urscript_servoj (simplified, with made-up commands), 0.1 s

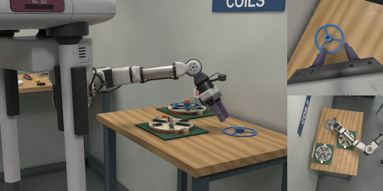R joints -37 88 83 93 79 64 21, 809 -213 60, 14 -56 -82, -96 -26 2, 58. Torso joints 579. Base. Camera -518 -915 441, 75 63 -20, 64 -77 0
servoj([-0.6457, 1.5287, 1.4479, 1.6272, 1.3824, 1.1186, 0.3609])
rq_move(120)
set_torso([0.579])
set_base([0.000, 0.000, 0.0000])

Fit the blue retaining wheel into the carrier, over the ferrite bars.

servoj([-0.5330, 1.5359, 1.4664, 1.5096, 1.4127, 1.0906, 0.3336])
set_base([0.000, 0.000, -0.0001])
